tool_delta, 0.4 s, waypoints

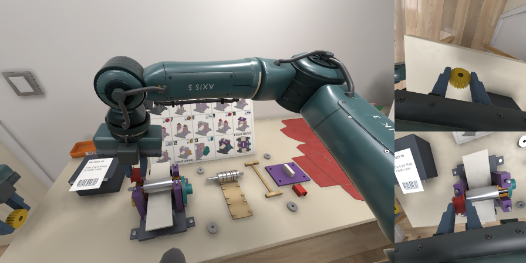R -141 268 224, -17 98 6, 97 16 18, 21. L -422 354 159, 0 100 1, -19 -1 98, 37. Base. Head -8 35. Camera 1305, 0 57 82, 100 0 0

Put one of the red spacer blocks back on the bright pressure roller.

R499503508501501500480 L500500500500500500463 B500500500
